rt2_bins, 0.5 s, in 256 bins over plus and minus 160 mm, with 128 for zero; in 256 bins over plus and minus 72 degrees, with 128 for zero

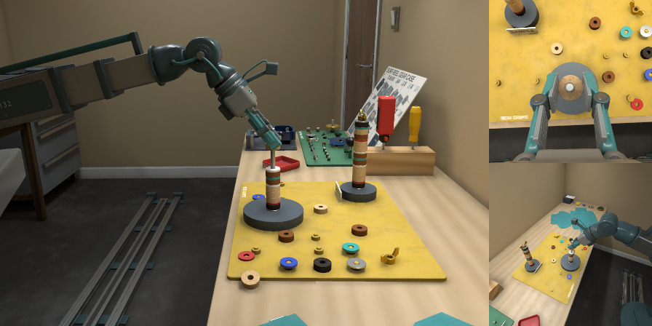R 744 -251 193, 57 -20 -79, -34 -94 0, 30. Base. Camera 448 -1092 424, 25 92 -30, 96 -27 -3

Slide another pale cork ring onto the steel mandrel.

0 129 128 108 128 129 128 144 128 128 128
